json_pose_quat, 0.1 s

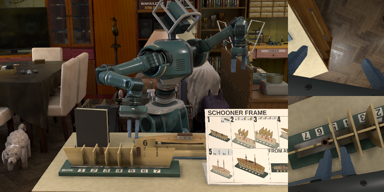R 327 -692 145, 19 -29 -94, -84 -54 0, 18. L 404 101 317, 0 0 -100, 0 100 0, 110. Base. Camera 1262 -1717 667, -63 74 -25, 76 65 -2
{"right": {"position": [0.327, -0.692, 0.145], "rotation": [0.081, 0.864, -0.473, 0.153], "gripper": 0.018}, "left": {"position": [0.404, 0.101, 0.317], "rotation": [0.000, -0.001, 1.000, 0.000], "gripper": 0.110}, "base": [0.000, 0.000, 0.000]}

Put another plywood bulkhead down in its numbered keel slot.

{"right": {"position": [0.323, -0.678, 0.145], "rotation": [0.092, 0.828, -0.532, 0.147]}, "left": {"position": [0.405, 0.101, 0.317]}}
